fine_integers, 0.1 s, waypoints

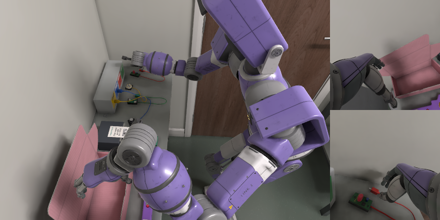R 428 -600 49, 7 -23 -97, -46 -87 17, 20, tips 15 29 124, 24 64 125, 6 65 125, -10 40 66. L 544 251 369, 0 0 -100, -100 0 0, 96, tips 15 12 123, 21 -106 124, 4 -106 125, -13 -107 122. Base. Camera 405 531 987, -6 -64 -77, -99 11 -2
42780,-59970,4929,28493,-6875,1853,1980,1523,2931,12405,2355,6372,12498,638,6451,12502,-1016,3997,6620,54447,25062,36880,-22214,22214,-3,9600,1504,1202,12308,2111,-10568,12423,398,-10622,12529,-1255,-10689,12155,0,0,0

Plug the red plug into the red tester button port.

43452,-60774,2430,28490,-6863,1889,1973,1519,2941,12405,2356,6362,12498,636,6457,12499,-1015,3996,6630,54453,25064,36809,-22207,22221,0,9600,1502,1202,12307,2112,-10568,12423,398,-10622,12529,-1257,-10689,12155,-42,-29,-3
